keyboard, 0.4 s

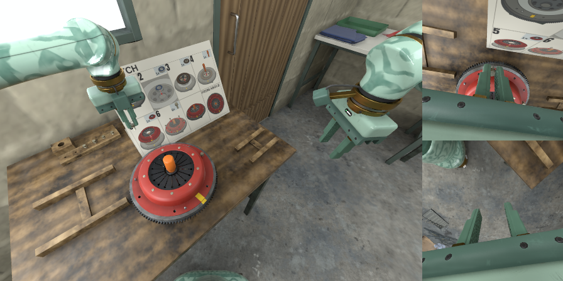R 288 319 251, 1 100 0, -8 0 100, 40. L -232 342 356, 0 100 0, 83 0 56, 9. Base. Head 0 50. Camera 515, 0 77 64, 100 0 0

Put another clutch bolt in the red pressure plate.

L> d82 f36 s2 e3 x9
